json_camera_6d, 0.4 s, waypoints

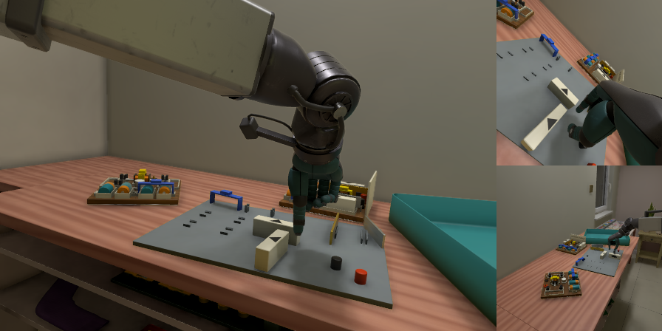R 84 90 507, -7 98 18, 26 -16 95, 10, tips 15 27 122, 15 68 123, 6 36 87, -9 31 78, -18 32 71. Base. Camera 244, 6 -98 -18
{"arm": {"position": [0.084, 0.090, 0.507], "rotation": [-0.963, -0.118, 0.243, 0.260, -0.156, 0.953], "gripper": 0.010, "thumb": [0.015, 0.027, 0.122], "index": [0.015, 0.068, 0.123], "middle": [0.006, 0.036, 0.087], "ring": [-0.009, 0.031, 0.078], "little": [-0.018, 0.032, 0.071]}, "base": [0.000, 0.000, 0.000]}

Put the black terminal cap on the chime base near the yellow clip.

{"arm": {"position": [0.142, 0.111, 0.476], "rotation": [-0.941, -0.123, 0.314, 0.330, -0.145, 0.933], "gripper": 0.010, "thumb": [0.015, 0.026, 0.122], "index": [0.015, 0.069, 0.123], "middle": [0.006, 0.037, 0.087], "ring": [-0.009, 0.032, 0.078], "little": [-0.018, 0.033, 0.071]}, "base": [0.000, 0.000, 0.000]}
